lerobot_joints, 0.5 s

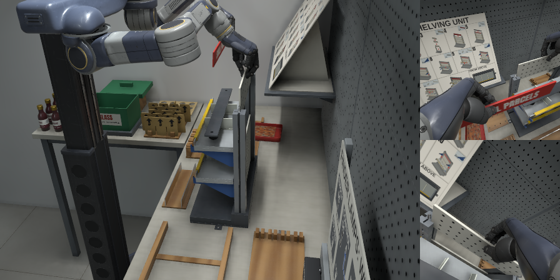R joints 16 102 -84 101 65 -89 83, 483 7 445, 3 0 -100, 100 2 3, 0, tips 15 40 124, 24 54 125, 6 53 125, -10 43 56, -22 41 51. L joints 99 67 -57 117 99 -86 23, 363 318 461, 0 -47 -88, -100 0 0, 0, tips 15 -39 124, 23 -52 126, 6 -52 125, -10 -43 56, -22 -42 51. Torso joints 832. Base. Camera 617 -1228 912, -18 85 -50, 98 18 -4
{"right_j1.pos": 16.3, "right_j2.pos": 102.2, "right_j3.pos": -84.0, "right_j4.pos": 100.7, "right_j5.pos": 64.5, "right_j6.pos": -89.5, "right_j7.pos": 83.4, "right_grip.pos": 0, "right_thumb_x.pos": 15.3, "right_thumb_y.pos": 40.4, "right_thumb_z.pos": 124.2, "right_index_x.pos": 24.2, "right_index_y.pos": 53.7, "right_index_z.pos": 125.1, "right_middle_x.pos": 6.2, "right_middle_y.pos": 53.4, "right_middle_z.pos": 125.2, "right_ring_x.pos": -10.4, "right_ring_y.pos": 42.6, "right_ring_z.pos": 55.8, "right_little_x.pos": -22.1, "right_little_y.pos": 41.5, "right_little_z.pos": 50.7, "left_j1.pos": 99.4, "left_j2.pos": 67.1, "left_j3.pos": -56.7, "left_j4.pos": 116.7, "left_j5.pos": 98.5, "left_j6.pos": -86.4, "left_j7.pos": 22.6, "left_grip.pos": 0, "left_thumb_x.pos": 15.2, "left_thumb_y.pos": -38.5, "left_thumb_z.pos": 124.1, "left_index_x.pos": 23.4, "left_index_y.pos": -51.6, "left_index_z.pos": 125.9, "left_middle_x.pos": 5.8, "left_middle_y.pos": -51.7, "left_middle_z.pos": 125.2, "left_ring_x.pos": -9.9, "left_ring_y.pos": -42.5, "left_ring_z.pos": 56.0, "left_little_x.pos": -21.9, "left_little_y.pos": -42.0, "left_little_z.pos": 51.1, "t1.pos": 831.9, "forward.pos": 0.0, "left.pos": 0.0, "turn_left.pos": 0.0}

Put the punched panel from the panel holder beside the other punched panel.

{"right_j1.pos": 16.2, "right_j2.pos": 96.2, "right_j3.pos": -90.1, "right_j4.pos": 102.4, "right_j5.pos": 57.3, "right_j6.pos": -85.9, "right_j7.pos": 87.0, "right_grip.pos": 0, "right_thumb_x.pos": 22.5, "right_thumb_y.pos": 84.5, "right_thumb_z.pos": 96.2, "right_index_x.pos": 17.9, "right_index_y.pos": 30.9, "right_index_z.pos": 112.6, "right_middle_x.pos": 3.8, "right_middle_y.pos": 27.6, "right_middle_z.pos": 107.2, "right_ring_x.pos": -10.7, "right_ring_y.pos": 42.9, "right_ring_z.pos": 55.6, "right_little_x.pos": -21.7, "right_little_y.pos": 41.4, "right_little_z.pos": 50.5, "left_j1.pos": 99.4, "left_j2.pos": 67.2, "left_j3.pos": -56.7, "left_j4.pos": 116.7, "left_j5.pos": 98.6, "left_j6.pos": -86.4, "left_j7.pos": 22.6, "left_grip.pos": 0, "left_thumb_x.pos": 24.0, "left_thumb_y.pos": -83.5, "left_thumb_z.pos": 96.1, "left_index_x.pos": 15.9, "left_index_y.pos": -22.5, "left_index_z.pos": 108.8, "left_middle_x.pos": 4.4, "left_middle_y.pos": -30.8, "left_middle_z.pos": 112.1, "left_ring_x.pos": -10.1, "left_ring_y.pos": -42.4, "left_ring_z.pos": 56.1, "left_little_x.pos": -21.6, "left_little_y.pos": -42.0, "left_little_z.pos": 51.0, "t1.pos": 831.9, "forward.pos": -0.1, "left.pos": 0.0, "turn_left.pos": 0.0}
